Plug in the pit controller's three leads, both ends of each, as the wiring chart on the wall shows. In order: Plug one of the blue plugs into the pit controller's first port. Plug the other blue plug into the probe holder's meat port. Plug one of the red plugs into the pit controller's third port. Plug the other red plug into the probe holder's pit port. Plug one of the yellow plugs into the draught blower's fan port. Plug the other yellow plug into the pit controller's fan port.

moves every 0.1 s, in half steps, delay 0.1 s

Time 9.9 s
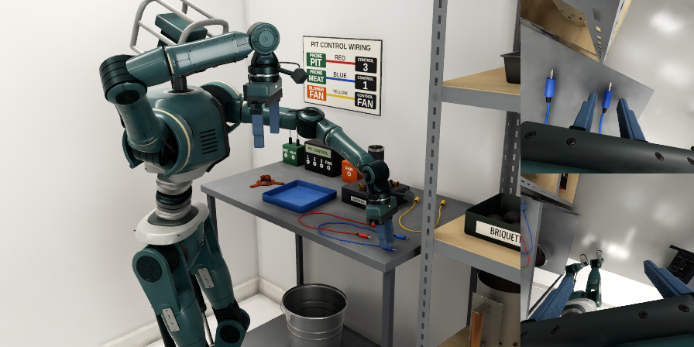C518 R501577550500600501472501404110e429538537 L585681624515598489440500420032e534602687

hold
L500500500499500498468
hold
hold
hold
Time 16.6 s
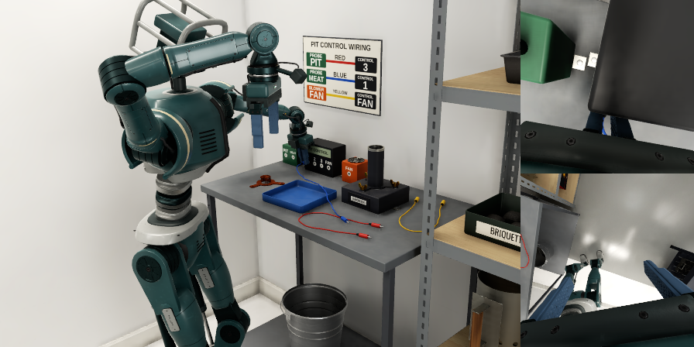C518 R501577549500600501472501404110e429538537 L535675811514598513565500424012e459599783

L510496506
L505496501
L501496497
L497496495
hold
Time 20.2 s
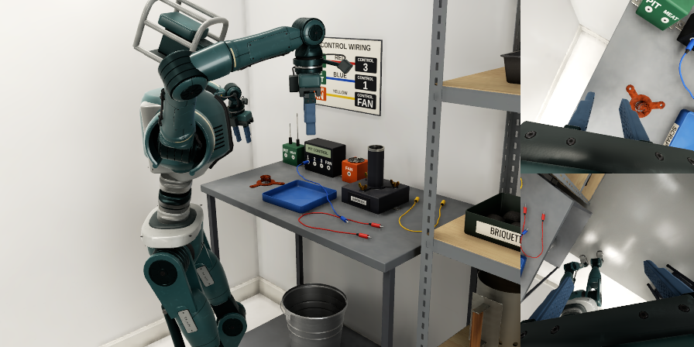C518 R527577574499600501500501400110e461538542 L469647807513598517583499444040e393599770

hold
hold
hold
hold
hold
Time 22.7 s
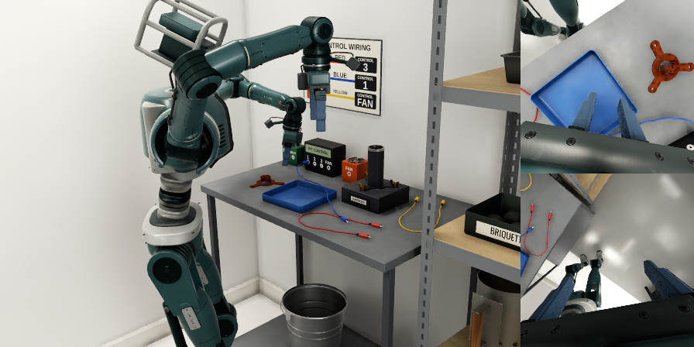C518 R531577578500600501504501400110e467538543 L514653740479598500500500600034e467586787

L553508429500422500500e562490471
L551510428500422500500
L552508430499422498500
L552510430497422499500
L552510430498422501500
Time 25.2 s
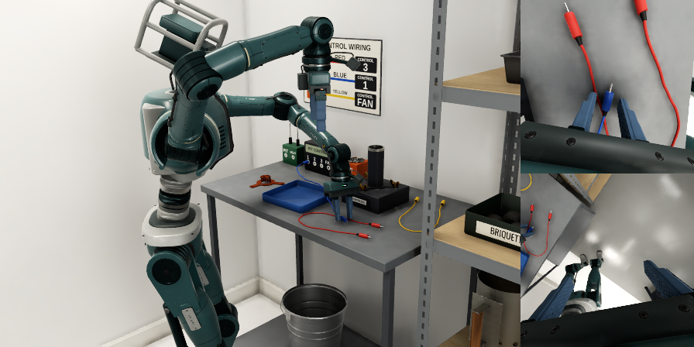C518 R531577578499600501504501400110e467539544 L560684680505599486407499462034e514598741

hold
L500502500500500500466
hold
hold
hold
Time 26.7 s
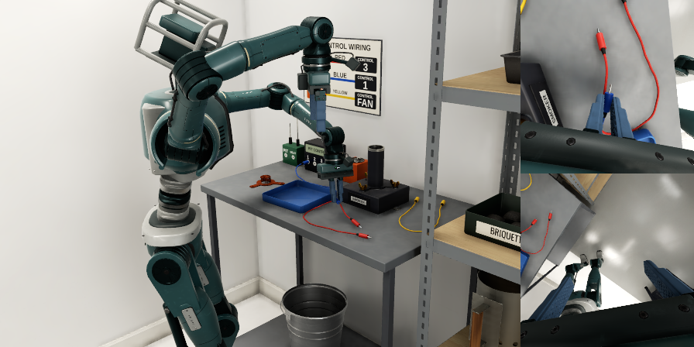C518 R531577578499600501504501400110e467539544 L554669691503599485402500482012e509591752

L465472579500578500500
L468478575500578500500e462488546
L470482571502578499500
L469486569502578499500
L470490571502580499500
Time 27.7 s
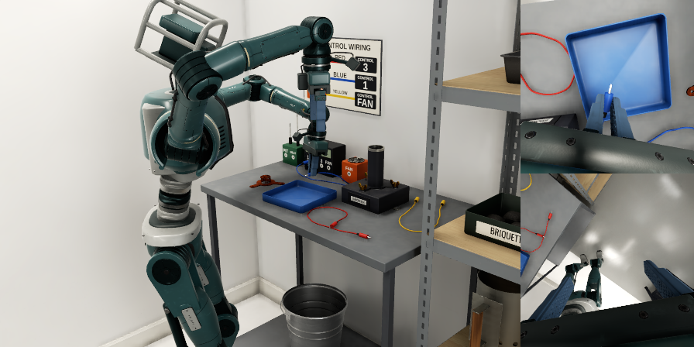C518 R531577578499600501504501400110e467539544 L536660731486599496472500596012e487587776

L471498573500580500500
L471500573500578500500
L471500573502578499500
L472502575502580499500
L474502574500580500500
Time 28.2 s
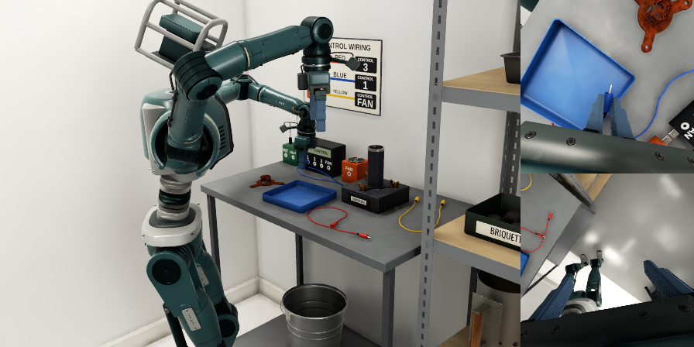C518 R531577578499600501504501400110e467539544 L528659750487599507544500590012e475587783

L474502574500580500500
L474504574502580499500
L475506575502578499500
L475506575502578499500
L476506577502580499500
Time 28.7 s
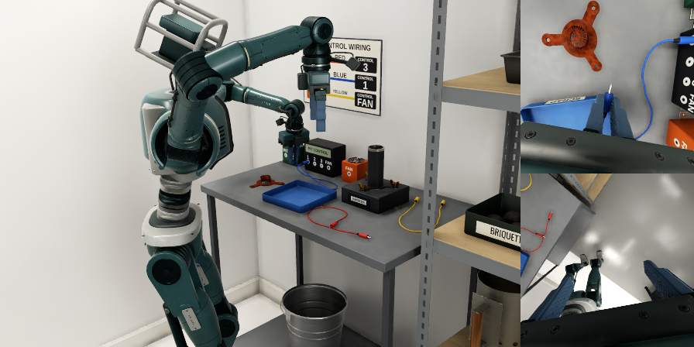C518 R531577578499600501504501400110e467539544 L520661771494599514593500536012e457589789

L477508576503580501500
L480510577503578501500
L479512579502580499500
L480512581502580499500
L482514592502576499500e460508496
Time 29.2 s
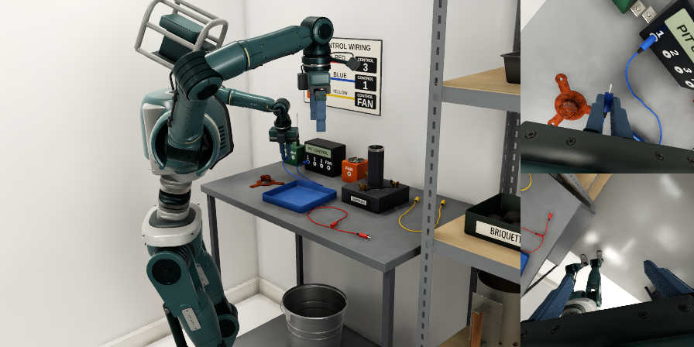C518 R531577578499600501504501400110e467539544 L514663792506599514593500464012e440592791

L486520603503570501500e476510495
L493522599503552501500
L501522588502534499500
L511520566502518499500
L516516544
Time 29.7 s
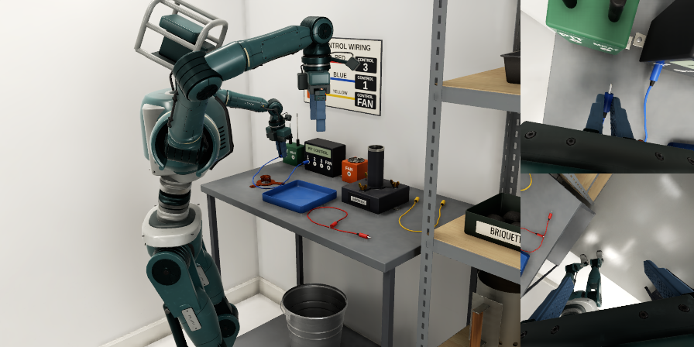C518 R531577578500600501504501400110e466539544 L512669817512599510566500425012e436593790

L512508521
L506502506
hold
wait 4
L501502497
hold
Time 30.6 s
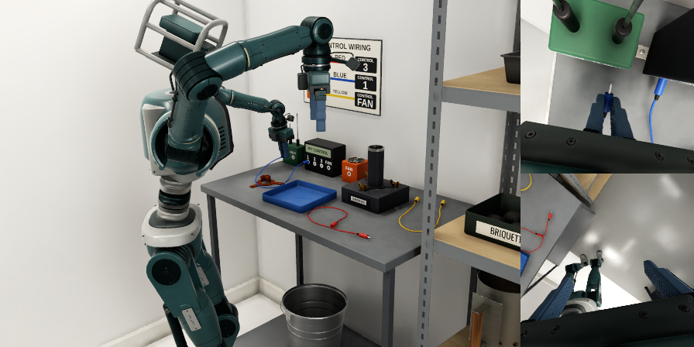C518 R531577578499600501504501400110e467539544 L514670821512599510565500424012e441593791

hold
hold
L500506504
L502510511502500499500
L501514513
L503514512501500497500
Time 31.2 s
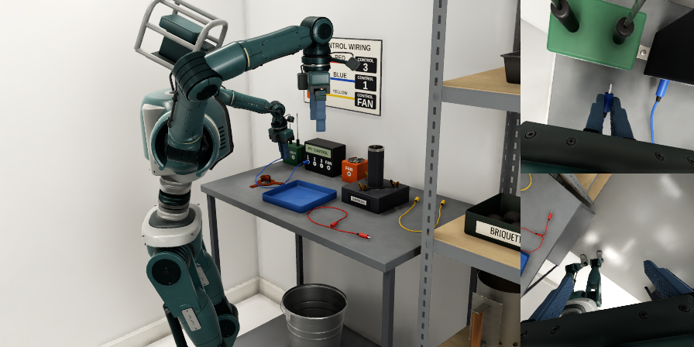C518 R531577578499600501504501400110e467539544 L514672822512599511565501424012e442593791

L504510511502500496500
L507508512
L509504511
L511502510
L512500509
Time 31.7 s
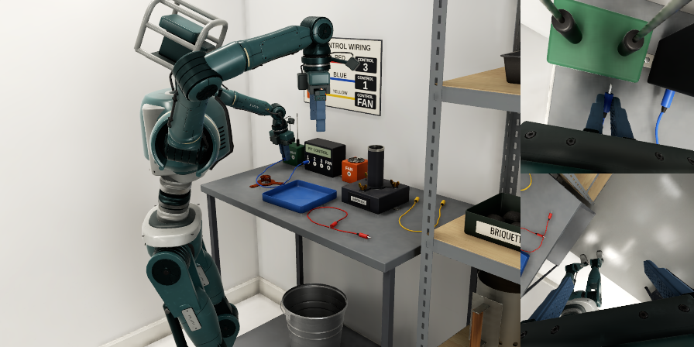C518 R531577578499600501504501400110e466539544 L515674825514598512564500424012e444593791

L512500509
L511498507
L510500508
hold
hold
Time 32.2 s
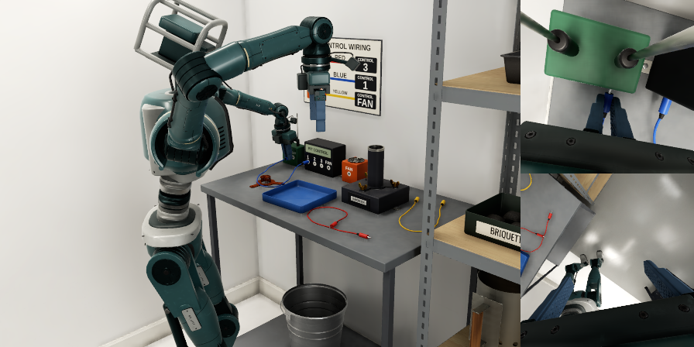C518 R531577578500600501504501400110e467539544 L517674826512599511564500423012e448593790

L510500508
hold
L511500510
L515500514
L520500518e516494500
L525500522e521492499
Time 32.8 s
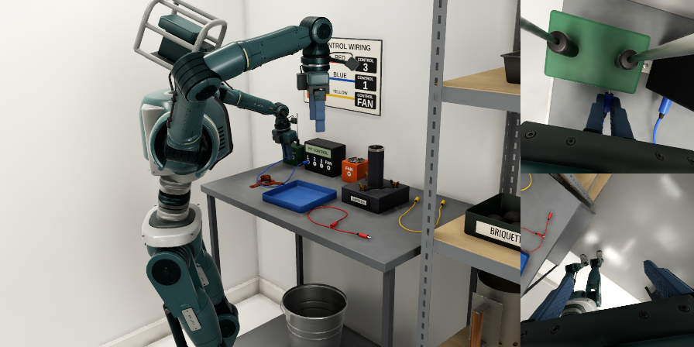C518 R530577578500600501504501400110e467539544 L517674826511599510564500423012e449593790

L530500527
L529500525
L524498521507498491500
L515498514
L511498510
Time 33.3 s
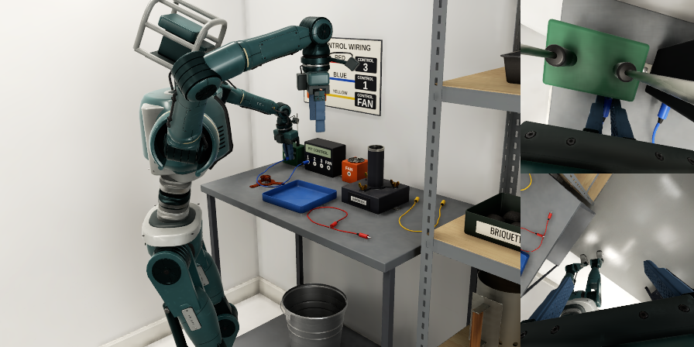C518 R530577578500600501504501400110e467539544 L519675828511599509564500423012e453592790

L506498506
L501496502
hold
hold
hold
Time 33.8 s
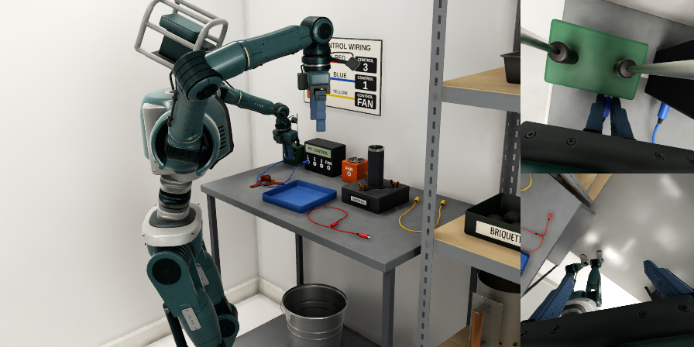C518 R531577578499600501504501400110e467539544 L519674828514598512565500424012e450592790

L499500498
L496500498
L494502497
L496504498
hold
L501502502
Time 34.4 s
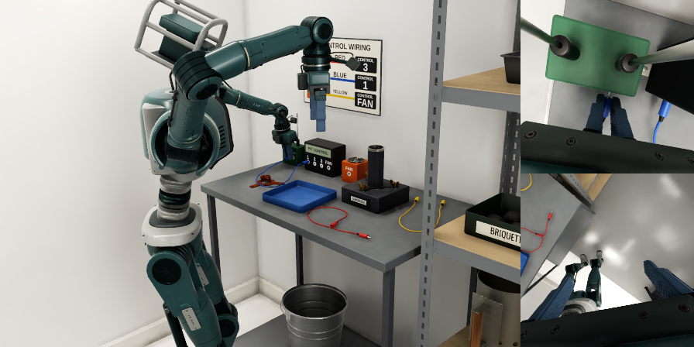C518 R531577578499600501504501400110e467539544 L518675827514598512565500424012e448592790

L505502504
L508502505
L509500507
L507498508
L509498507
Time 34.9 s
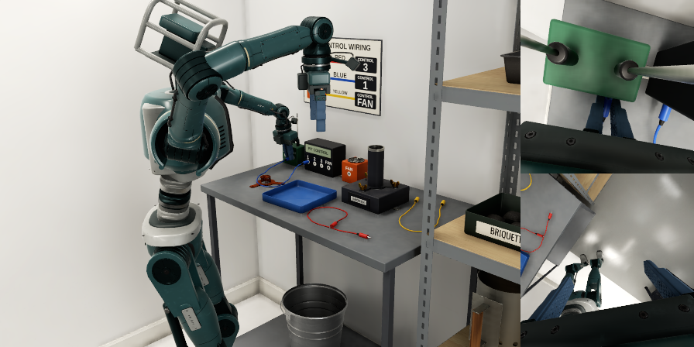C518 R531577578499600501504501400110e467539544 L519675828514598512565500424012e450592790

hold
L505498504
hold
hold
hold
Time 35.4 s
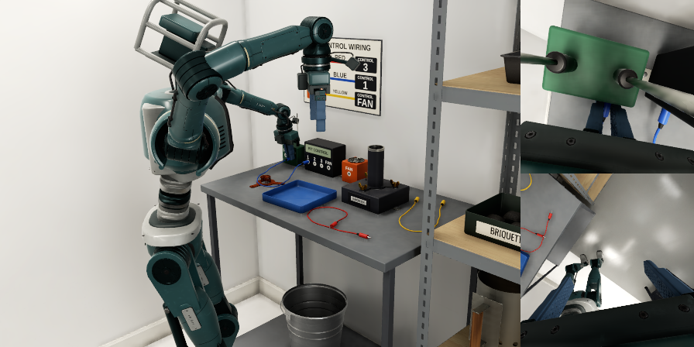C518 R531577578499600501504501400110e467539544 L520675829513598512565500424012e452592790

L500498500502500499510
L499498498502500499508
hold
L496500498
L494502497
L492502495
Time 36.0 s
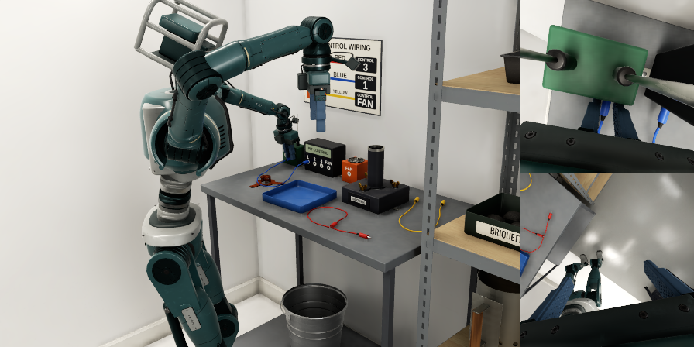C518 R531577578499600501504501400110e467539544 L520675829514598512565500424020e451592790

L493502492
L494502494
hold
hold
L500500500500500500480
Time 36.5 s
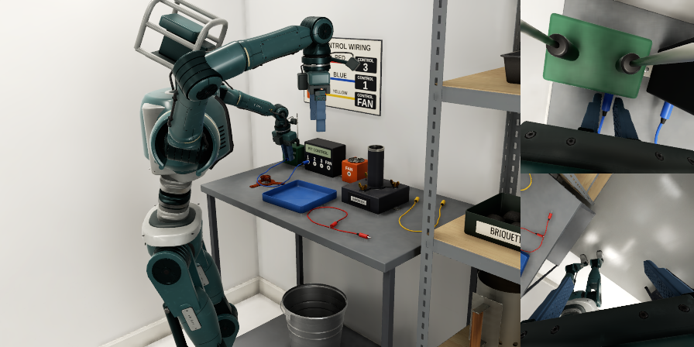C518 R531577578499600501504501400110e467539544 L518676827514598512565500424020e449592790

hold
hold
hold
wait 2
L505500504
L510500508
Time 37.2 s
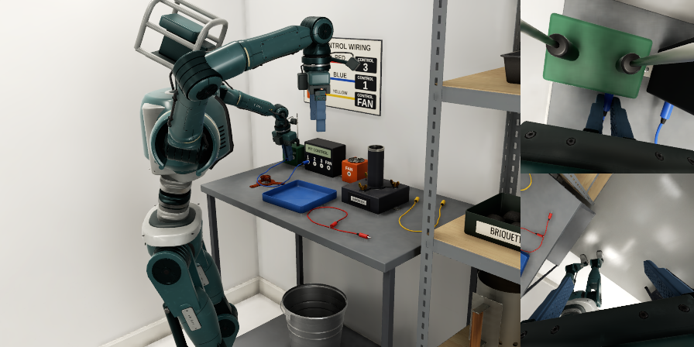C518 R531577578499600501504501400110e467539544 L518676827514598512565500424012e449592790

L514500512
L518500515
L522500517
L524500521
hold
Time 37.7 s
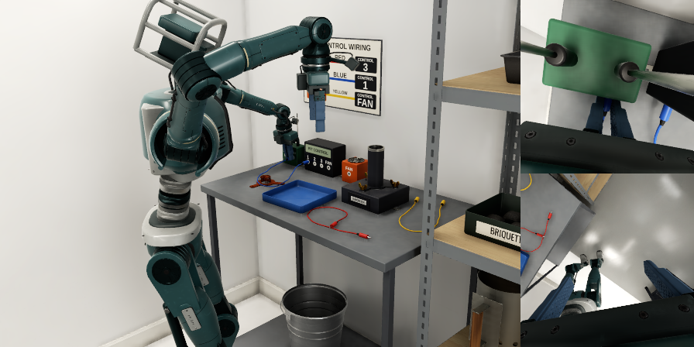C518 R530577578500600501504501400110e467539544 L519675828512599511564500424012e453592790

hold
L514502512
L509502507
L504502502
L500500500
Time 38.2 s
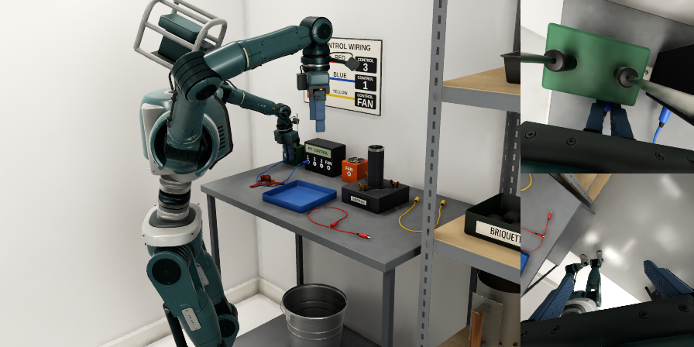C518 R531577578500600501504501400110e467539544 L519675829512599511564501424012e453592790

L499500498
hold
hold
L500500500500500500520
L500498500
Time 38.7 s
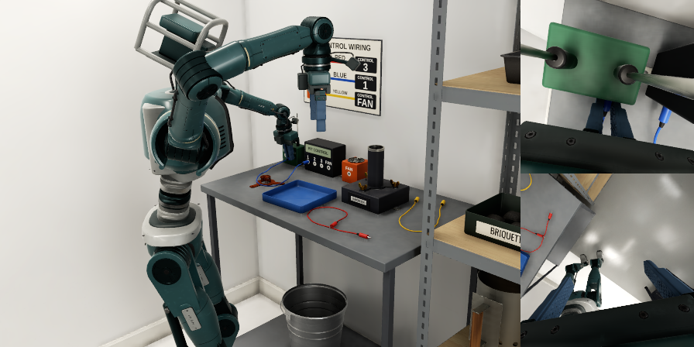C518 R531577578499600501504501400110e467539544 L519676829514598512565500424012e451592790

L500496500
L500492500
L491480493499500498500
L478466483
L461446470
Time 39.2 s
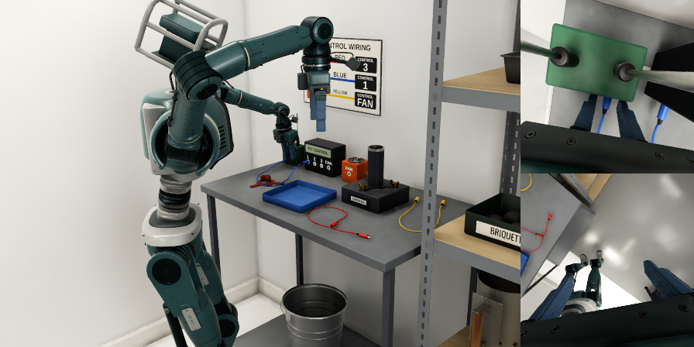C518 R531577578499600501504501400110e467539544 L519673828514598512564500424032e449592790

L449432456500500500506
L436428447e403524490
L430432444500500500507
L436446447
L445456454
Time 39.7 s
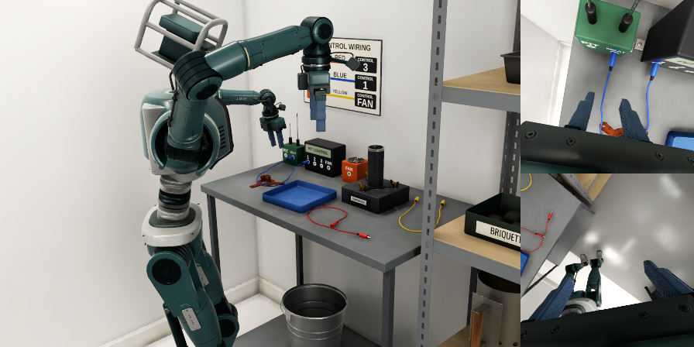C518 R531577578499600501504501400110e467539544 L505656816515598512565500424040e425596789

L457470463
L469480474
L483490487
hold
hold
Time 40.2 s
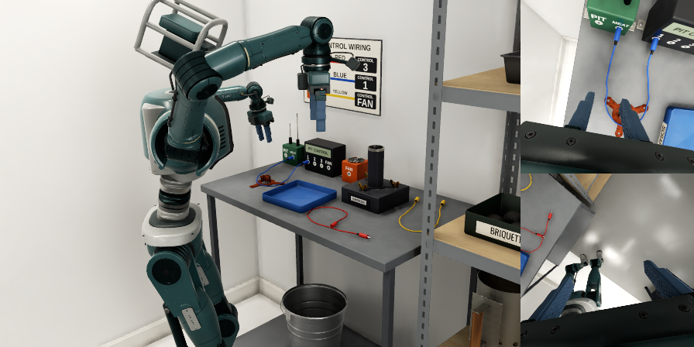C518 R531577578499600501504501400110e467539544 L494648807515598512565500424040e413598785

L500500500
L503500498497500499500
L522496487494498494500
L549492469487494487500
L585482443472488477500e540504513
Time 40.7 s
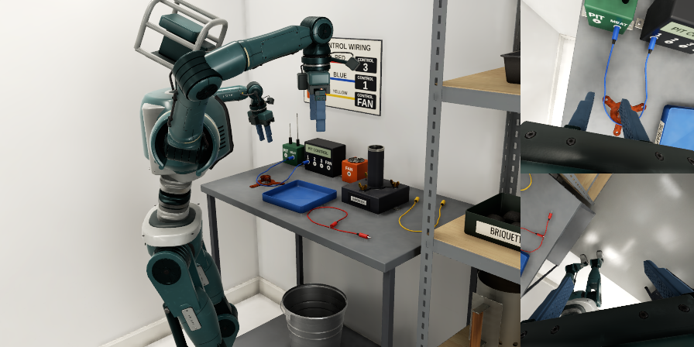C518 R531577578500600501504501400110e467539544 L496648806516598510565497424040e414598785

L614472421459484471500e554500517
L628460406451480468500e561490517
L627452400448476470500e562484515
L620444397442474476500
L616436394437472479500
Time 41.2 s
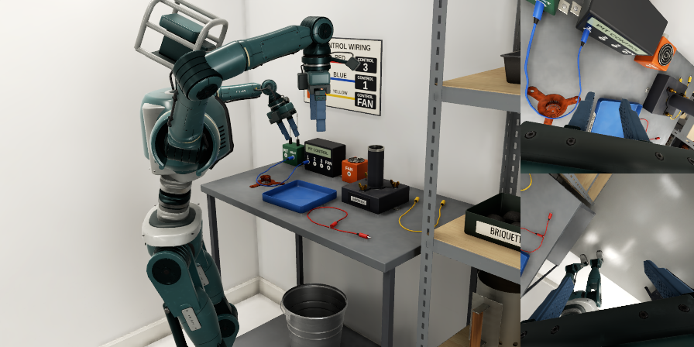C518 R531577578500600501504501400110e467539544 L526640785541589480570455445040e429596789

L610430396434472483500
L607424398431472490497
L603420400428470496500
L601416403424468501500
L597416408421468505500
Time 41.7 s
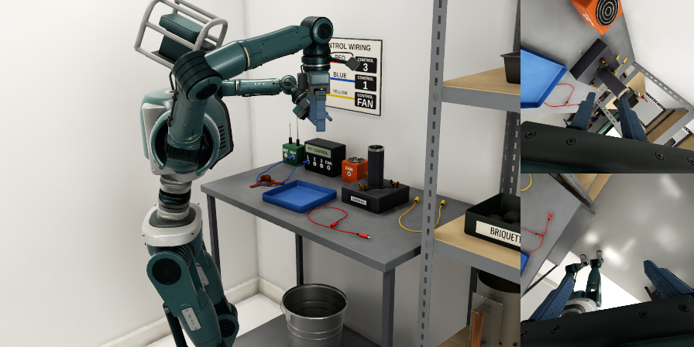C518 R531577578500600501504501400110e467539544 L556621757561560448571430502037e448588790

L592416416420468510500
L588422425419470515500e572480481
L587428430419472520500
L582438438420472526500
L578448443421472531497
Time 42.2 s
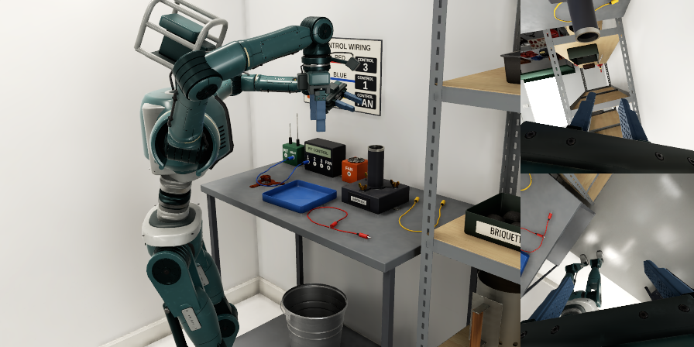C518 R531577578499600501504501400110e467539544 L581599735574524437567464565037e468583786

L573458447422472532500
L572470448423472534500
L568484450425472537500
L563496454427474541500
L558508452428474543500
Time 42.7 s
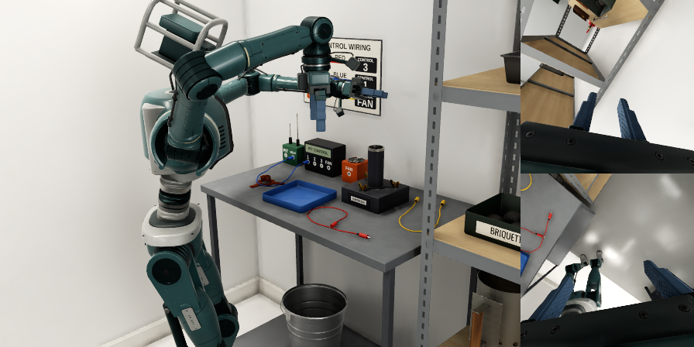C518 R531577578500600501504501400110e467539544 L602589720585506448546539580034e485582777

L551520449431472545500
L543534447433472549500e550498452
L534544443434470550500e550500447
L524558439436468554500e548502444
L513566432439468554500e545510443
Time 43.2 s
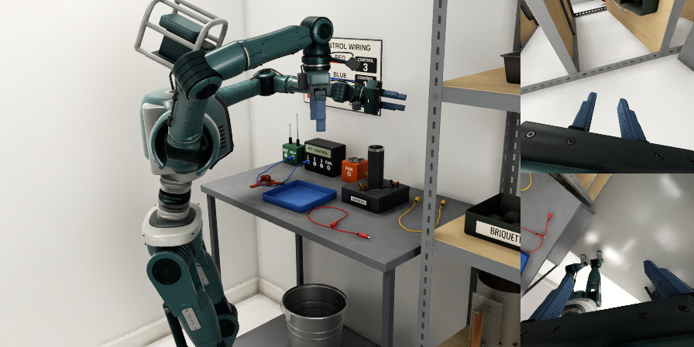C518 R531577578500600501504501400110e467539544 L615595706592517466499591541034e500581764

L500582426443468557500e543520442
L487598422448466558500e539522440
L472612417452464561500e537530436
L457618416457464560500e532532437
L443620415464464561500
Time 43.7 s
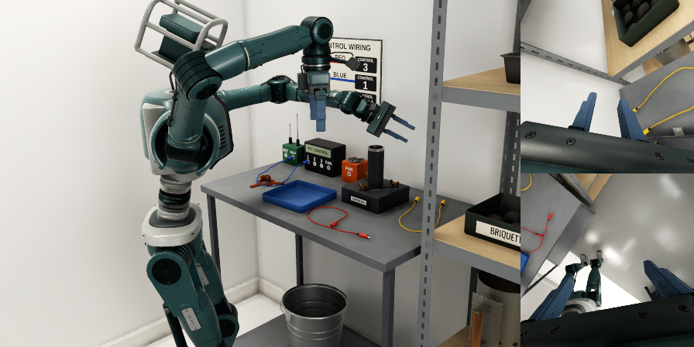C518 R531577578499600501504501400110e467539544 L614619686583551478446582483034e512586747

L431618415471464561500
L419614413476464561500
L408608415479464559500
L397600419486466559500e510534434
L390592423491468559500e508534430
